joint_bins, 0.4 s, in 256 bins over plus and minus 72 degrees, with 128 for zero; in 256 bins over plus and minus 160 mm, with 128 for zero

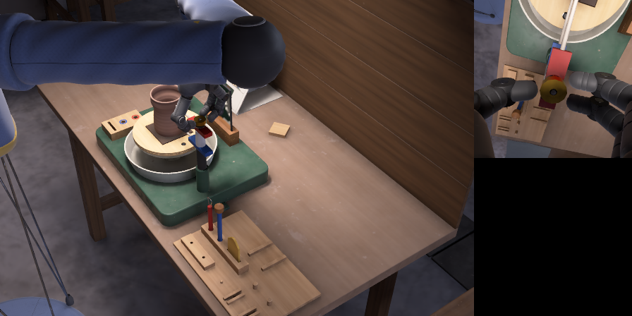R joints 99 46 -109 126 -77 -2 155, 602 -221 1042, 0 0 -100, 97 23 0, 34, tips 0 -29 158, 15 27 160, -15 28 160. Torso joints 843. Base. Camera -58 -1430 2106, 41 64 -65, 84 -54 0

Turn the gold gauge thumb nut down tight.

130 127 125 128 130 128 57 57 128 128 128 128 128 128 128 128 128 129 128 128 128
